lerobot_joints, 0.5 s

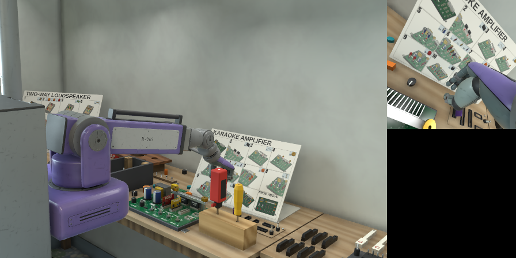R joints 1 80 16 -3 -43 6, 650 4 104, 0 1 -100, 100 -8 0, 16, tips 14 32 122, 24 63 123, 6 63 123, -8 32 78, -18 32 70. Torso joints 690. Base. Camera -558 -982 646, 72 67 -21, 69 -73 3
{"j1.pos": 0.5, "j2.pos": 80.1, "j3.pos": 15.9, "j4.pos": -2.9, "j5.pos": -43.4, "j6.pos": 6.0, "grip.pos": 17, "thumb_x.pos": 14.5, "thumb_y.pos": 32.0, "thumb_z.pos": 122.3, "index_x.pos": 23.6, "index_y.pos": 63.0, "index_z.pos": 122.9, "middle_x.pos": 6.2, "middle_y.pos": 62.6, "middle_z.pos": 122.7, "ring_x.pos": -8.5, "ring_y.pos": 31.7, "ring_z.pos": 78.4, "little_x.pos": -17.8, "little_y.pos": 31.7, "little_z.pos": 70.0, "t1.pos": 689.9, "forward.pos": 0.0, "left.pos": 0.0, "turn_left.pos": 0.0}

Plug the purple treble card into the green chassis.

{"j1.pos": -3.6, "j2.pos": 80.5, "j3.pos": 35.7, "j4.pos": -32.0, "j5.pos": -58.7, "j6.pos": 60.5, "grip.pos": 17, "thumb_x.pos": 14.5, "thumb_y.pos": 32.1, "thumb_z.pos": 122.3, "index_x.pos": 23.6, "index_y.pos": 62.9, "index_z.pos": 123.2, "middle_x.pos": 6.1, "middle_y.pos": 62.7, "middle_z.pos": 122.7, "ring_x.pos": -8.5, "ring_y.pos": 31.6, "ring_z.pos": 77.8, "little_x.pos": -17.6, "little_y.pos": 32.0, "little_z.pos": 70.8, "t1.pos": 689.9, "forward.pos": -0.1, "left.pos": -0.2, "turn_left.pos": 0.0}
